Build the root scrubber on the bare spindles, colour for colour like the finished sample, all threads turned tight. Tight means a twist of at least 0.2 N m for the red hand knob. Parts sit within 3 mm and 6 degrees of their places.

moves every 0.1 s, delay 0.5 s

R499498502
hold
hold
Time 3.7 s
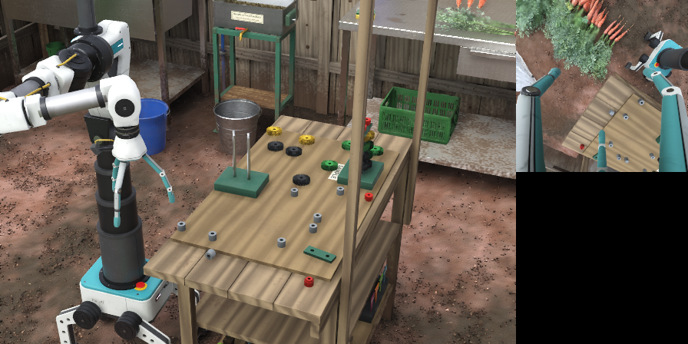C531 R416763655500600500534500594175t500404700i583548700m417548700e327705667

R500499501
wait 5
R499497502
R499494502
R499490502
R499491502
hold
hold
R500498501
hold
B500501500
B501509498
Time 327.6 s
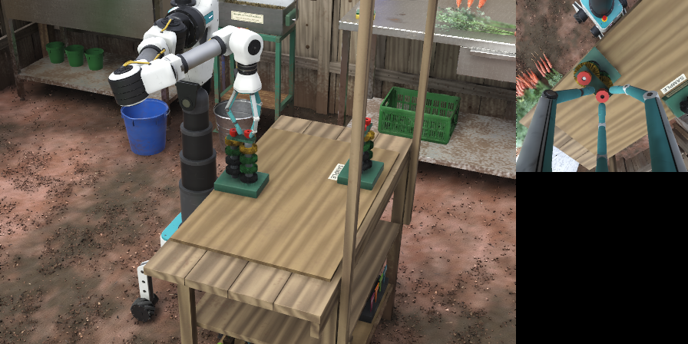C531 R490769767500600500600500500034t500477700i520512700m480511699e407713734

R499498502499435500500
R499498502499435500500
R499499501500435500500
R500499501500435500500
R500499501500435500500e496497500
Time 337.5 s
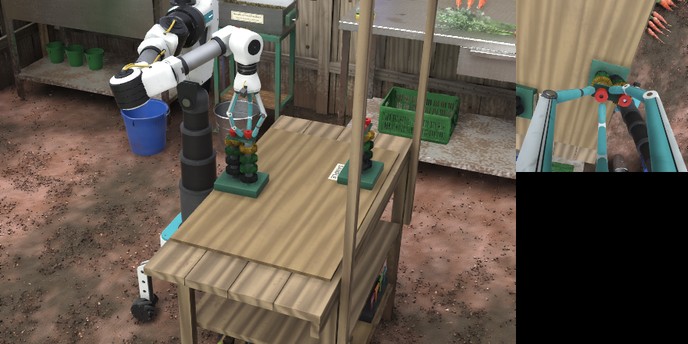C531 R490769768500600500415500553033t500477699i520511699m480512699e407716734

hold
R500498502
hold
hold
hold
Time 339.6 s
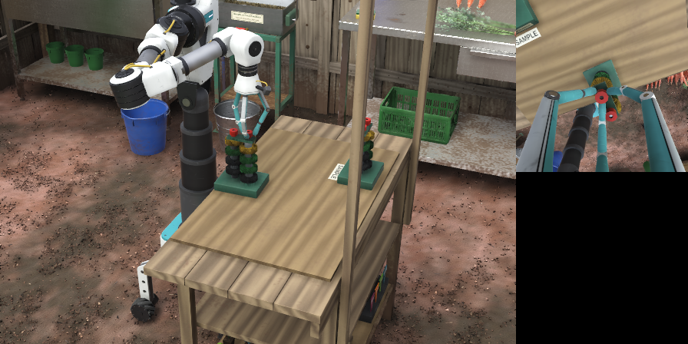C531 R490770767500600500402500482025t500480700i516508700m484510700e407715734

R501498501499568500500
R501498501499568500500i483491494m514486494
R501498501499568500500t500513496
R500498501500567499500i482491493e493494501
R500498500500567499500
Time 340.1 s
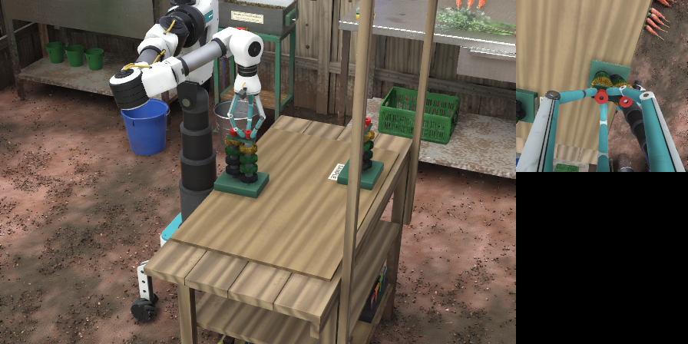C531 R490770767500600500424500565021t500483699i514508699m486512699e407716734

R500498500500567499500
R500498500500568500500
R500498500500568500500
R500498500500568500500
R500498500500567500500
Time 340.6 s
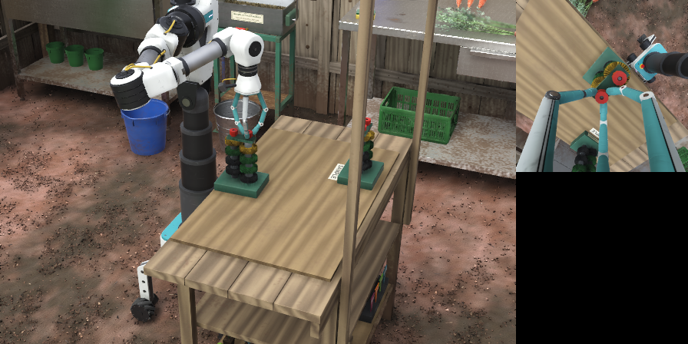C531 R490770768500600500527500596021t500483699i514508699m487512699e408716734

R500498500500567500500
R499498500500567500500m513485494
R499498500499568500500
R499498500499568500500
R499498500500567500500
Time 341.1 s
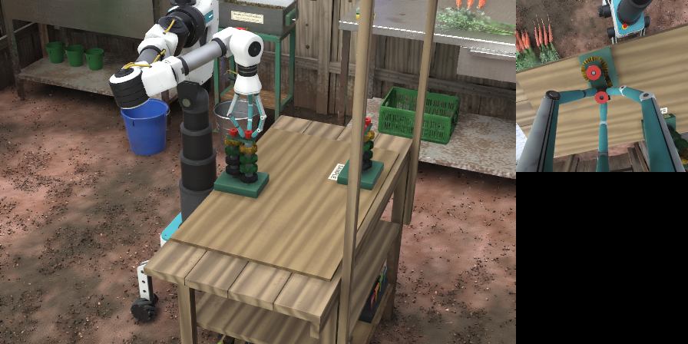C531 R490770768500600500596500527021t500483699i514507699m487512699e407715734

R499498500500567500500e494495500
R498498501500567500500
R498498501500568500500
R498499501500568500500i483493494m513486494
R498498501500567500500
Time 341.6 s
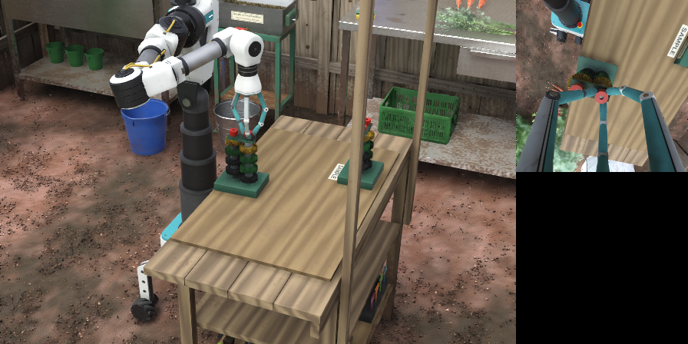C531 R491770768500600500580500440021t500483699i514507699m486511699e407715734

R499498502500553500500
R499498502500531500500
hold
hold
hold
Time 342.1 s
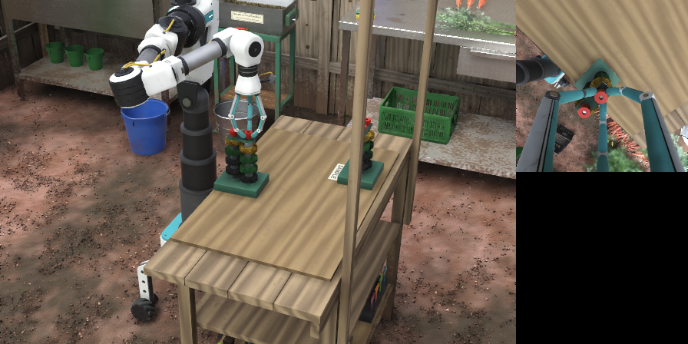C531 R491771767500600500479500402021t500482699i514507699m486511699e407714734

Ri484492494m513487494
Rt500506498i492496497m506494497
Rt500499500i500500501m500500501
Ri501501500m499500500
Rt500499500i501501500m499501500
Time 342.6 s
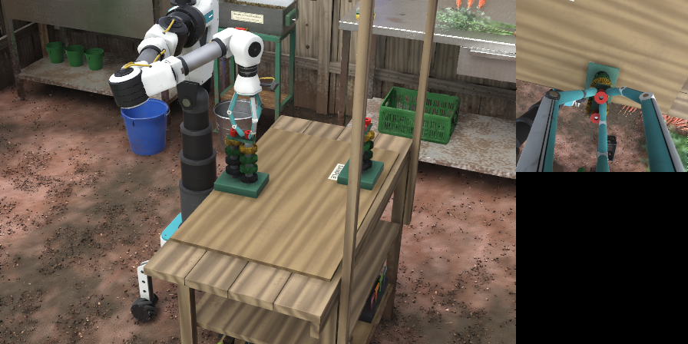C531 R490771767500600500437500422021t500482699i513508699m486511699e407715734

Rt500498500i501501499m498501499
Rt500497500i502501500m497501500
Ri502501500m498501500
Rt500499500i503502500
R500498502500495500500i503502500m499499500
R500497502500488500500m498499500
R499496501500473500500t500499500
R499497501499456500500
R499498501499443500500
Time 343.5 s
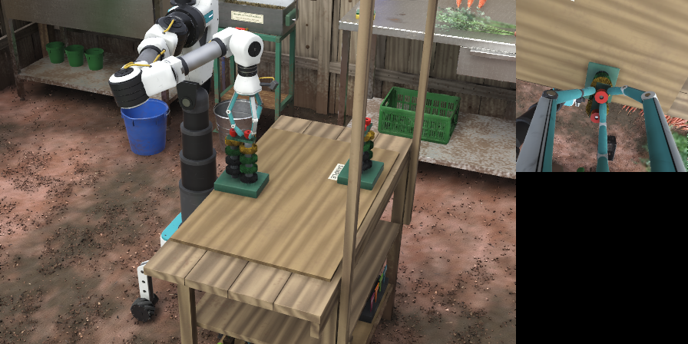C531 R490770767500600500437500422030t500478699i517510699m482513699e407715734

R500499502500437500500
R500499502500435500500
R500499502500435500500
R500498502500435500500
R500498502500435500500
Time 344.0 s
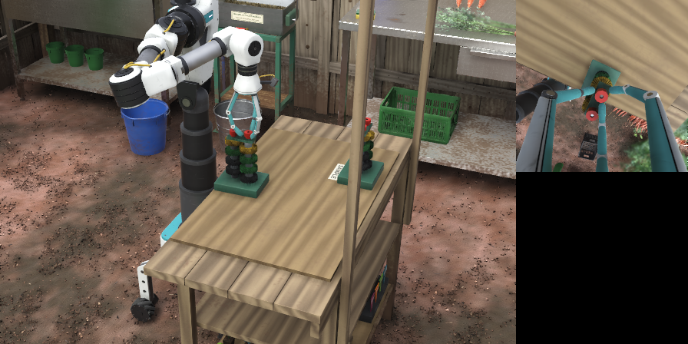C531 R490770767500600500454500411033t500477699i520511699m480512699e407715734

R500499501500435500500e496497501
R499499501500435500500
R499499501499435500500
R499498502499435500500
R500499502499435500500
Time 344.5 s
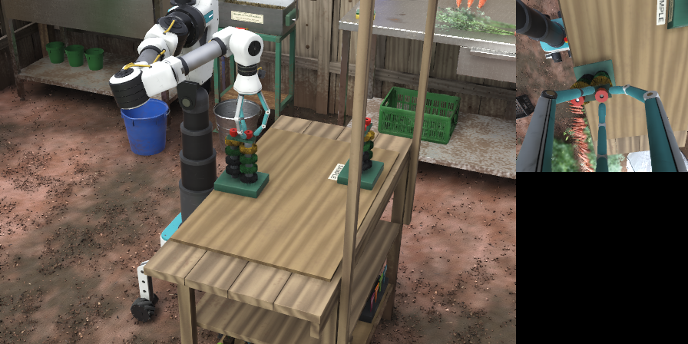C531 R490770767500600500546500411033t500477699i520511699m480512699e407715734

R500498502500435500500
R499499502500435500500
R499499502500435501500
R499499502500435500500
R500499502500435500500e497497501
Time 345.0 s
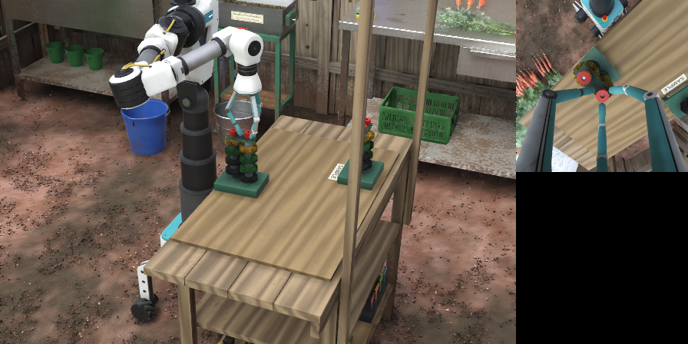C531 R490770767500600500600500490033t500477699i520511699m480512699e407715734

R500498501500435500500
R500498501499435500500
R500499502499435500500
R500499502500435500500
R499499502500434500500
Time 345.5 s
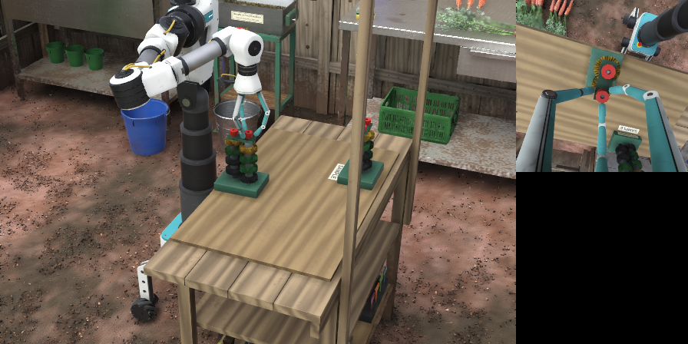C531 R490770767500600500563500578033t500477699i520511699m480512699e407716734

R499499501500433500500
R499500501500432500500
R500500502500432500500
R500500502500432500500e494495500
R500500502500432500500
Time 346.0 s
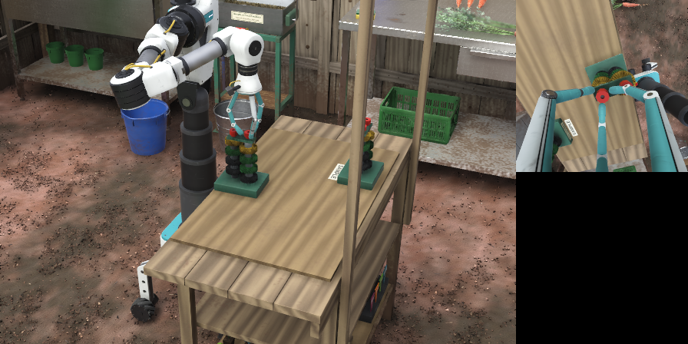C531 R490770767500600500460500591033t500477699i520511699m480512699e408716734

R499500502500446500500
R499499502500468500500
hold
hold
hold
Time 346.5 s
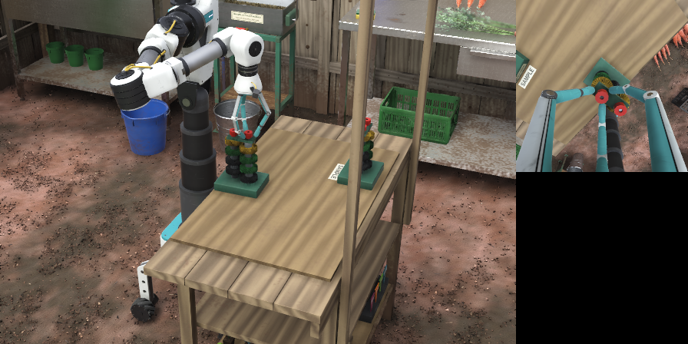C531 R490770767500600500401500512033t500477699i520511699m480512699e408716734

hold
Rt500504500i496498500m504497500
hold
Rt500504500i496498500
Rt500504500i496497500m504498500
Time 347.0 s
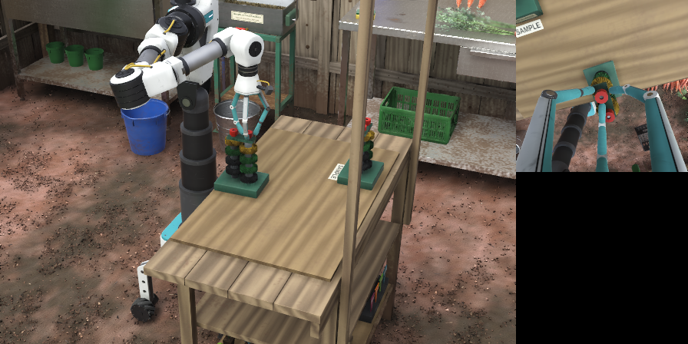C531 R490770767500600500407500464033t500477699i520511699m480512699e408715734

Rt500504500i497498500m500501500
Rt500503499i496497498m505497498
Rt500508497i490494496m512493496
Rt500509496i489493495m513492495
R500499502500514499500t500508497i489494496m512493496
R500499501500536499500
R500499501500555500500t500508498
R500499501500565500500m511492496
R500499501500567500500
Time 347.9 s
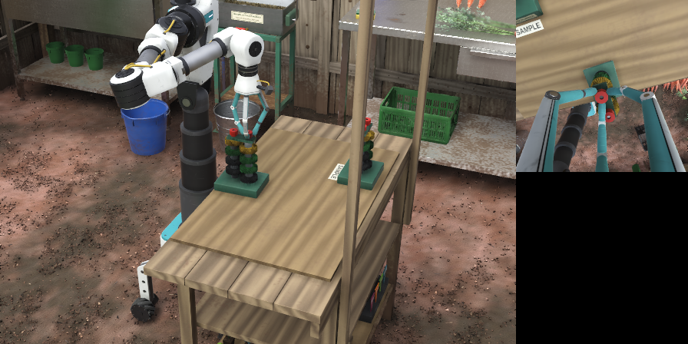C531 R490770767500600500406500465023t500482699i514509699m484509699e408715734

R500499501499568500500t500508498i488493496m512491496
R500499501499568500500t500510497i486492495m514490494
R500499501500568500500t500511497i484491494m516489494
R500499501500567500500i483491494
R500499501500567500500m516488494
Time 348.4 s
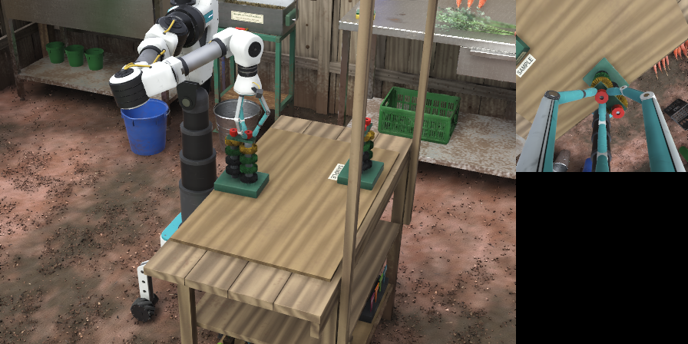C531 R490771767500600500402500518022t500483698i514508699m485510699e407715734

R500499501500568500500
R500499501500568500500
R500499501500568500500
R500499501500567500500
R500499501500567500500e496496501
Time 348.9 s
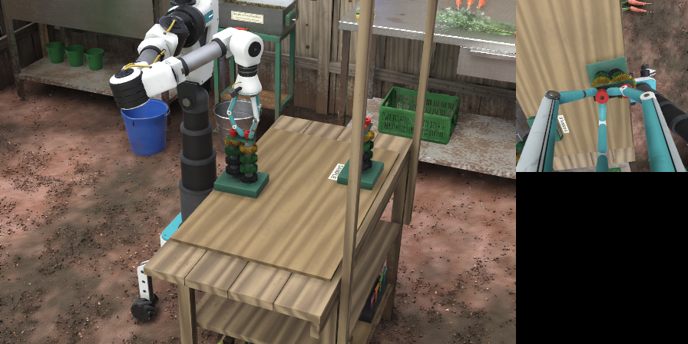C531 R490771767500600500465500594021t500483699i514509699m485510699e407716734

R500499501499568500500t500511496i482492493m514488494
R499499501499568500500
R499499501500568500500
R499499500500567500500
R499499500500568500500
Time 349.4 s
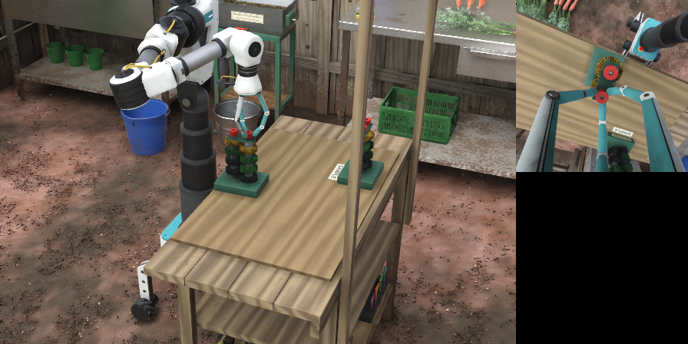C531 R490771767500600500562500578021t500483699i515508699m486509699e407716734

R499499501500568500500
R499499501500568500500i482493494m514488494
R499499501500567500500
R499499501500567500500
R499499501500568500500e496496501
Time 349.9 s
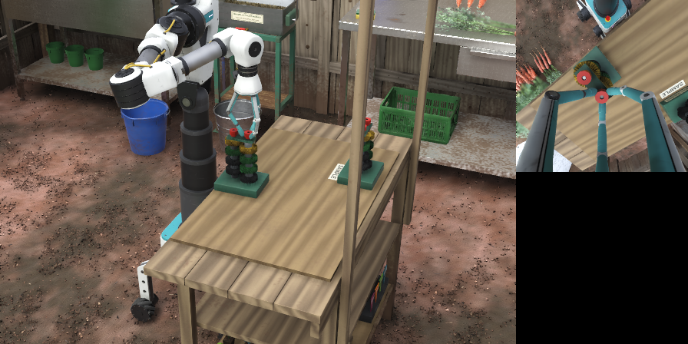C531 R490771767500600500599500487021t500483698i515508699m486509699e407715734

R499499501500568500500
R499499501500568500500
R499499502500567500500
R499498502500553500500
R499498502500531500500
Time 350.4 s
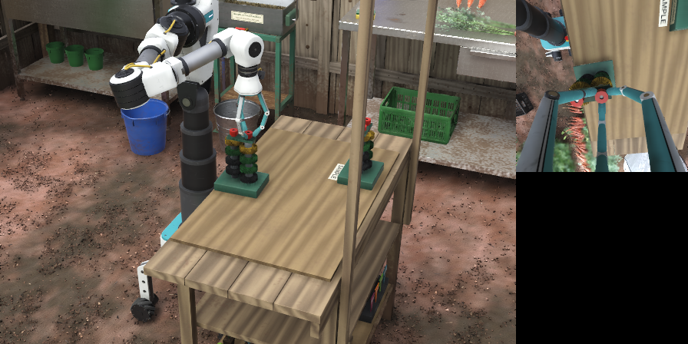C531 R490771767500600500540500408021t500482698i514508699m485508699e407716734

hold
hold
hold
Ri484494494m514490494
Rt500506499i492497498m507495498
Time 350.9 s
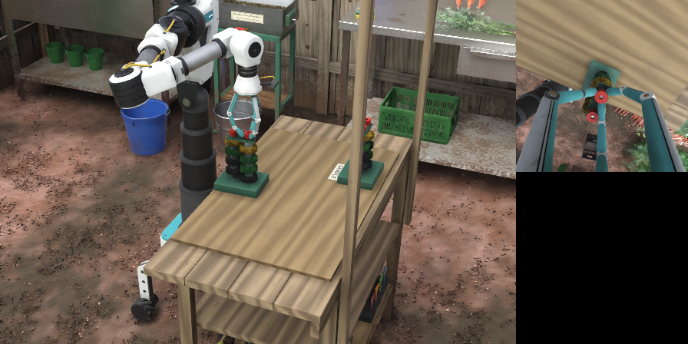C531 R490771767500600500445500417021t500482698i514508699m485508699e407715734

Rt500499500i500500501m500500501
Ri501500500m499500500
R500499502t500498500i501501500m499501500
Rt500498500i501501499m498501499
Ri501501500
hold
Ri503502500m498501500
R499498501499495500500t500499500
R499496501499488500500
R500496502500473500500i501501500m499501500
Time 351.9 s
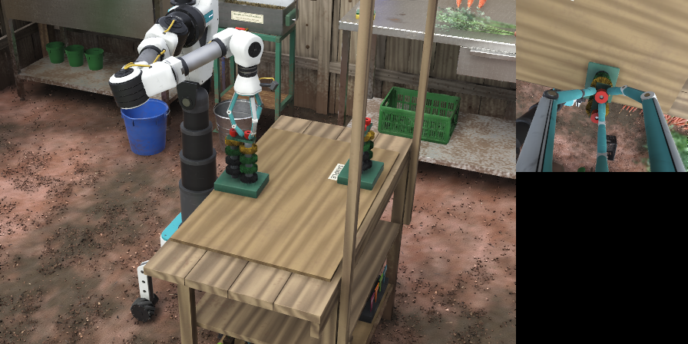C531 R490771767500600500436500423027t500479699i516509699m483510699e407715734

R500497502500456500500
R500498502500443500500
R500498501500437500500
R499498502500435500500i501500500
R499499502500435500500e493495500
R499499502500435500500
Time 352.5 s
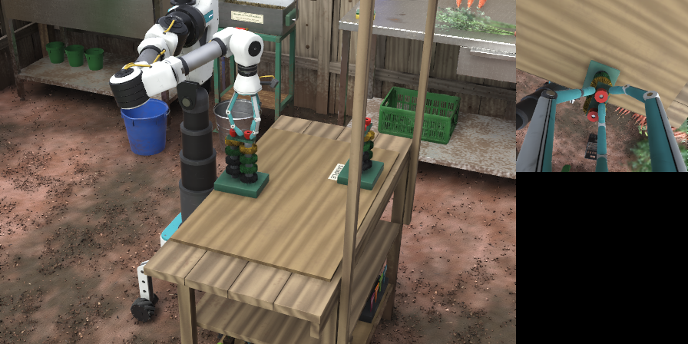C531 R490770767500600500454500411032t500478699i519511699m480511699e407715734

R500499501500435500500
R500499501500435500500
R500499501500435500500
R500499502500435500500
R499498502499435500500
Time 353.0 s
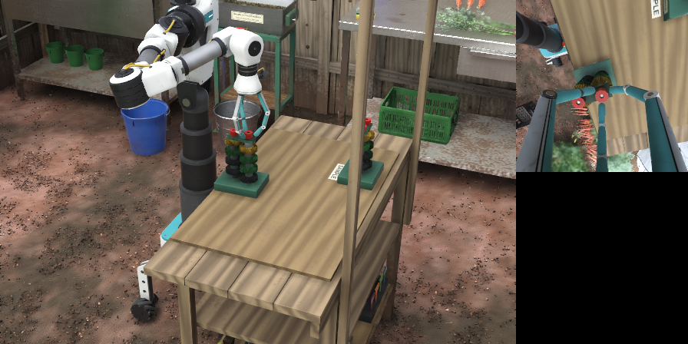C531 R490770767500600500546500411033t500478699i520512699m480511699e407715734

R500498502499435500500
R499499502500435500500
R500499502500435500500
R499499501500435500500
R500498501500435500500
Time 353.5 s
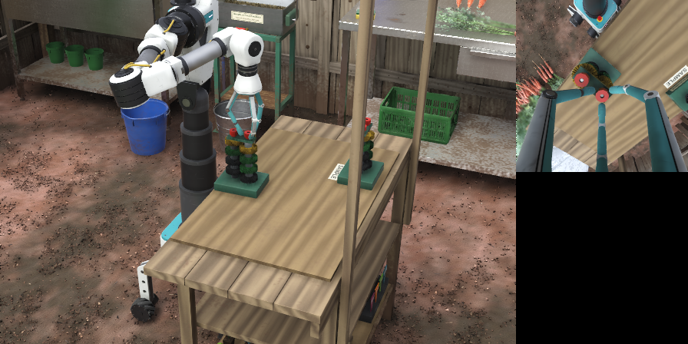C531 R490770767500600500598500480033t500478699i520512699m480511699e407715734

R499499502500435500500
R500499502500435500500
R500499502499435500500e495497500
R500498502499435500500
R500498502499435500500
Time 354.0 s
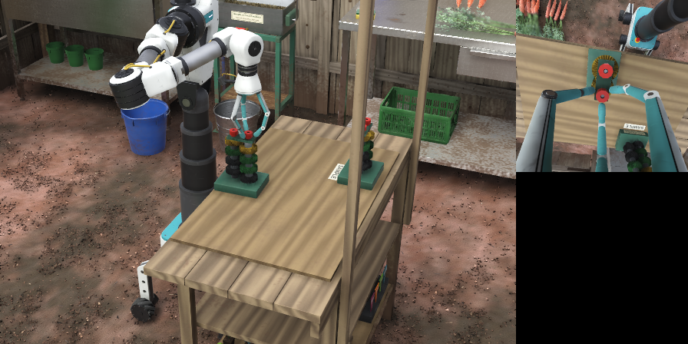C531 R490770767500600500570500571033t500478699i520512699m480511699e407715734

R499499502500434500500
R499500501500433500500
R499500501500432500500
R500500502500432500500
R500500502500432500500
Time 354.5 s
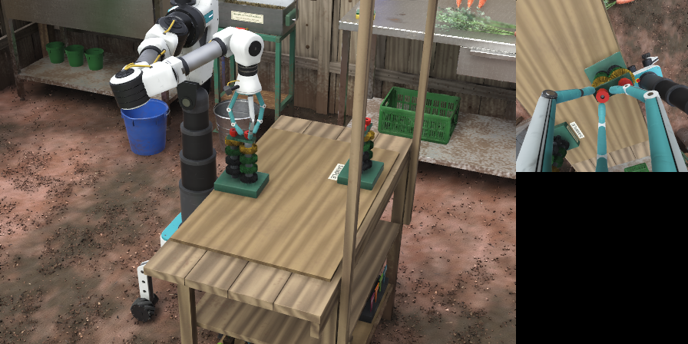C531 R490770767500600500479500598033t500478699i520512699m480511699e408715734

R500500502500432500500
R499500502500446500500
R499499502500468500500
hold
hold
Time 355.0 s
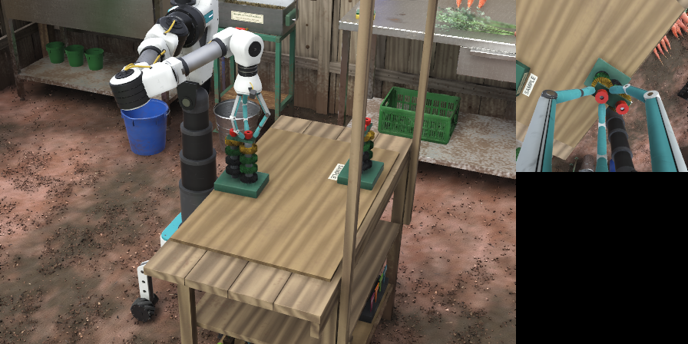C531 R490770767500600500403500523033t500478699i520512699m480511699e407716734

hold
Rt500499500
Rt500504500i496498500m503498500
hold
Rm503498500
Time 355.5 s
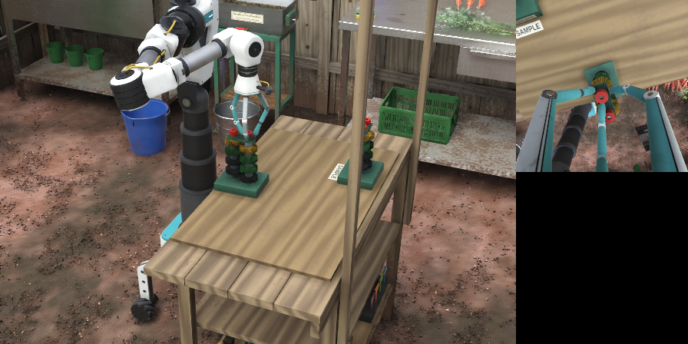C531 R490771767500600500406500465033t500478699i520512699m480511699e407716734

Rt500504500i496498500m503498500
Rt500499500m503498500
Rt500499500i501500500m500501500
Rt500508498i491495497m510495497
Rt500516495i482489493m518490493
Rt500514495
Rm517490493
R499499502500514500500m518490493
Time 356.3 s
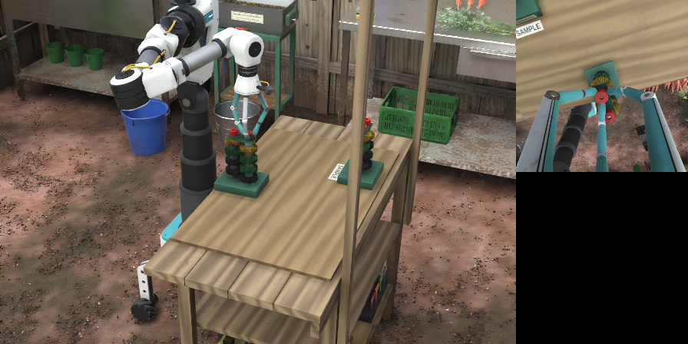C531 R490771767500600500406500465025t500480699i515509699m483509699e407716734

R499499502500537500500t500513496i483490493
R500499501500556500500i482490493m518489493e493494500
R500499501500565500500t500514496
R500499501500568500500i480490492m518488492
R500499501499569500500t500515495i479489491m520487492
R500499501499569500500t500516495i478488491m520486491
R500499501500568500500t500517494i477487490m522485490
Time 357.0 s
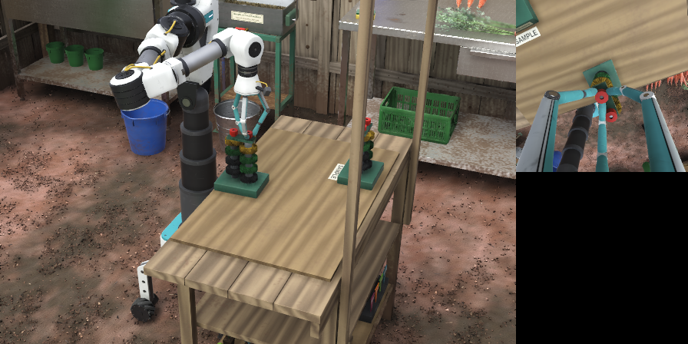C531 R490771767500600500402500481021t500483698i514507699m485509699e407716734

R500499501500562500500t500518494i475486489m524484490
R500499501500553500500
R500499501500545500500t500517494
R500499501500541500500
R500499501500539500500
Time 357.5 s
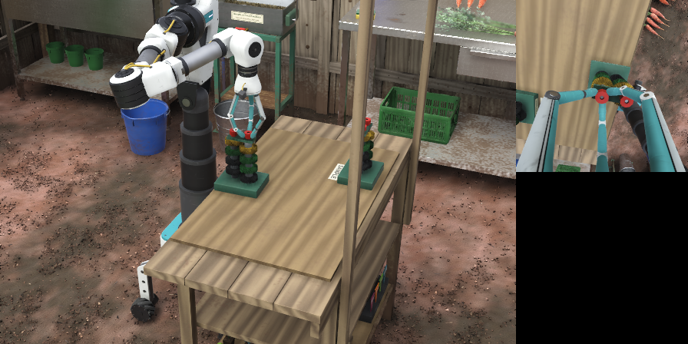C531 R490771767500600500432500574021t500484698i514508699m485509699e407715734

R500499501499539500500
R500499501499539500500
R500499501499540500500i475488489m523484490
R500499501500539500500
R500499501500539500500
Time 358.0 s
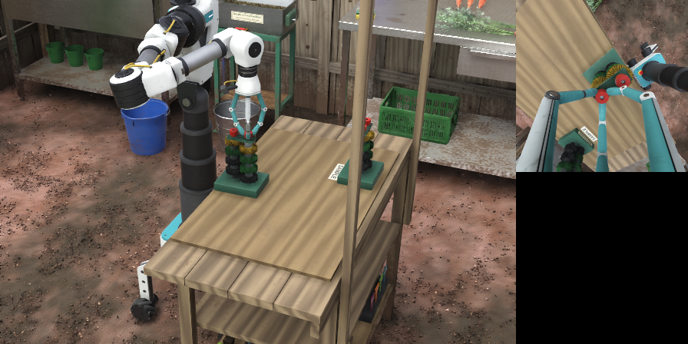C531 R490771767500600500500500600020t500484698i514508699m486509699e407715734

R500499501500539500500
R500499501500540500500
R500499501500540500500
R500499501500539500500
R500499501499539500500
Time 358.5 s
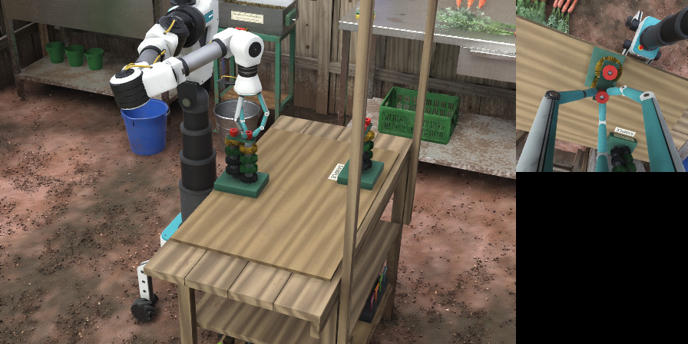C531 R490771767500600500562500579020t500484698i514508699m486509699e407716734

R500499501499539500500i474488489m522484490
R500499501499539500500
R500499500500539500500e493494500
R499499500500540499500
R499499500500540499500
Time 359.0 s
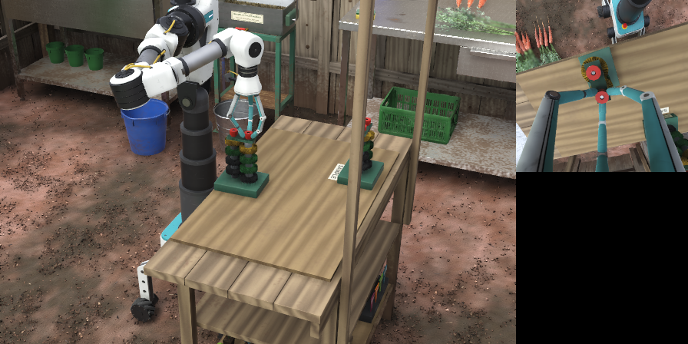C531 R490771767500600500595500530020t500484698i514508699m486509699e407716734

R499499501500540500500i472490489m521483490
R500499501500539500500
R500499501500539500500
R500499501500539500500i472492489m519482490
R500499501500540500500
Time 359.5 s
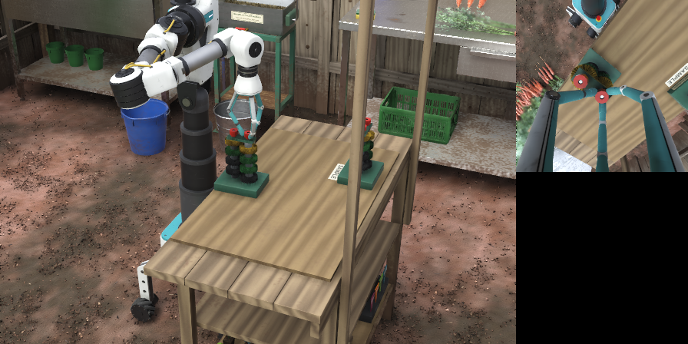C531 R490771767500600500597500477020t500483698i515507699m486509699e407715734

R500499501500540500500
R500499501500534500500i471494489m518481491
R500499501499526500500
R500499501499518500500i470495489m517479491
R500499501500515500500
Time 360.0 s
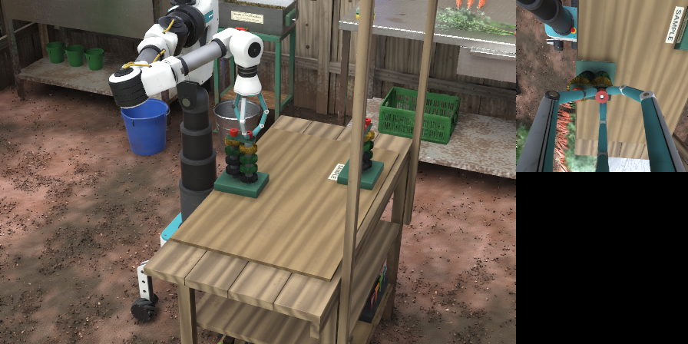C531 R490771767500600500567500426020t500483698i515506699m487510698e407715734

R500499501500514500500t501518494i469496489m516478491
R500499501500498500500
Rt501518494i468497488m515477490
hold
hold
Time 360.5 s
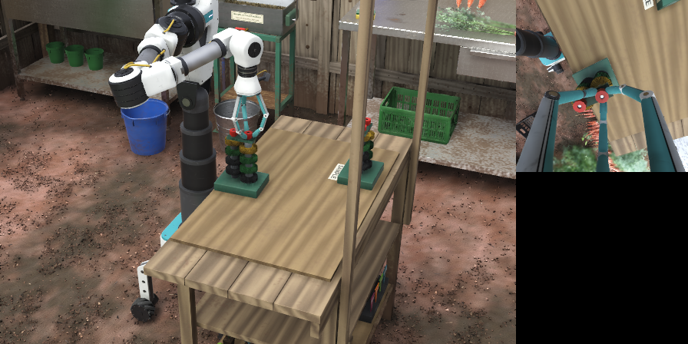C531 R490771767500600500523500403020t500483698i516505699m488510698e407715734

hold
Rt501513496i480494493m513487494
R499498501t500504499i493499498m503495498
Rt500499500i500501500m499500500
Rt500499500i501501500m498500500
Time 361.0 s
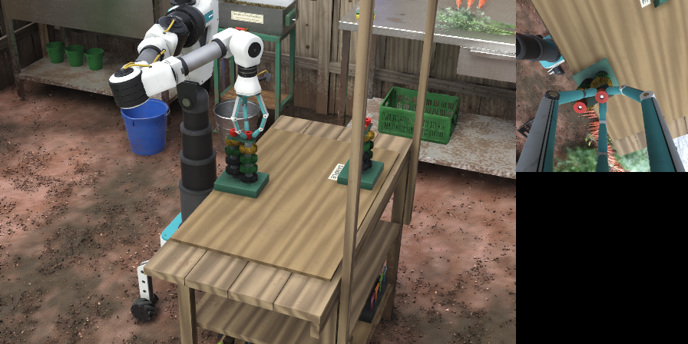C531 R490771767500600500519500402020t500483698i515506699m487509698e407715734

Rt500499500i501502500m498501500
Rt500498500i501502500m498501500
Rt500494500i505505500m494503500
Rt500487500i510507500m489506500
Rt500483500i514509500m485508500
Rt500485501i513509501m485507501
hold
Ri504503500
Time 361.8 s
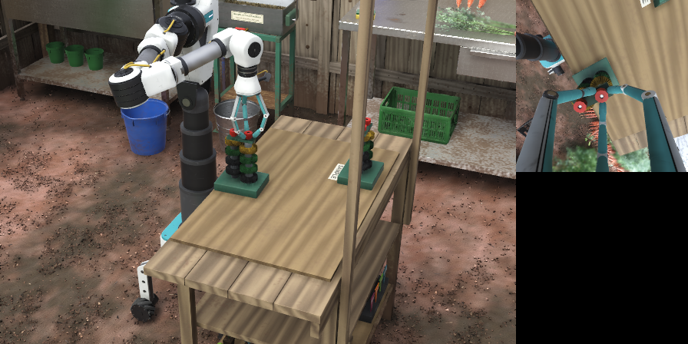C531 R490771767500600500519500402027t500480699i518508699m485511699e407715734

hold
hold
R500497502
R499490502
R499479503
